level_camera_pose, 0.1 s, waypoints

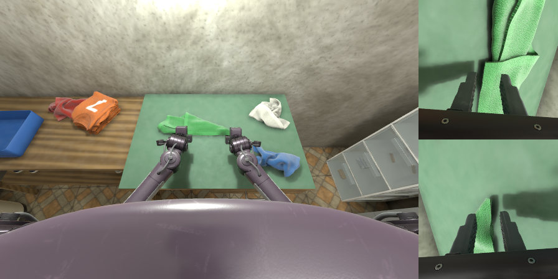R 117 685 413, -1 75 67, 1 67 -75, 30. L -124 684 420, -1 75 67, -1 -67 75, 30. Base. Head 0 60. Camera 730, 0 87 50, 100 0 0
R529671353499575567501567425030 L469671355499575567499433575030 B500500500 E500500

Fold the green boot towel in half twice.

R529673355499573569501569427030 L469673357500574567499433574030 E496501
